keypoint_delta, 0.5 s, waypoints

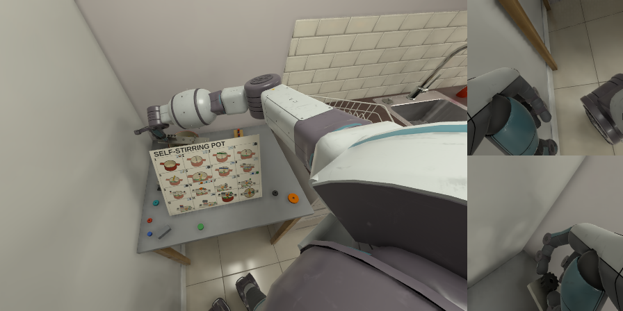R -400 644 643, -3 100 3, -52 -4 85, 5, tips 10 39 133, 41 74 135, 9 55 86. L -201 971 -176, 27 89 -36, 53 -45 -72, 30, tips 21 -33 153, 30 -83 154, 6 -83 155. Base. Head -36 51. Camera 1532, 0 78 63, 100 0 0

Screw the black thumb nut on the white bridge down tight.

R501500502496500503502501494t507506498i493495498m500500501 L501501500502497495497501502t500500500i500498501m500500500 B500500500
